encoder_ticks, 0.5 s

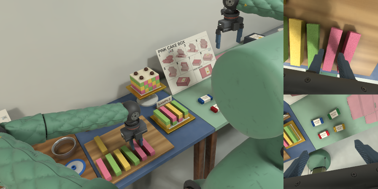R joints 104 62 -93 95 -83 98 -146, 791 -462 1143, 0 0 -100, 0 -100 0, 110. L joints 94 42 -112 119 82 -71 87, 644 125 841, 0 0 -100, 17 -99 0, 34. Torso joints 656. Camera -81 269 1642, 79 -22 -58, -35 -93 -12
3235,2755,992,3133,1107,3168,382,110,3115,2525,769,3399,2980,1238,3042,34,656

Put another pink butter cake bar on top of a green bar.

3235,2755,992,3133,1107,3168,382,110,3086,2518,763,3382,2960,1253,3046,34,656
